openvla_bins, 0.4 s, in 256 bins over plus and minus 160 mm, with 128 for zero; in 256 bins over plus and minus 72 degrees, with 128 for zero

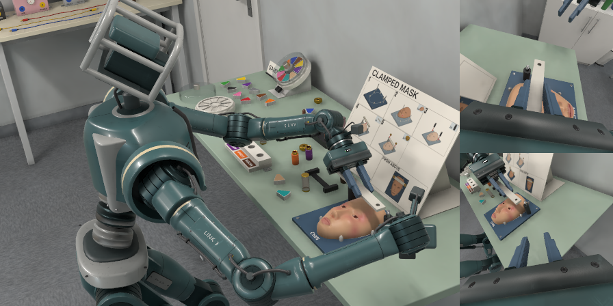R 377 183 1438, 21 15 96, 98 -1 -21, 31. L 337 95 1686, 36 86 -37, -92 27 -28, 25. Base. Camera 1024, -11 -88 -47

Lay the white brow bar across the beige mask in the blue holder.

128 128 128 128 128 128 71 148 133 135 123 130 126 1 128 128 128
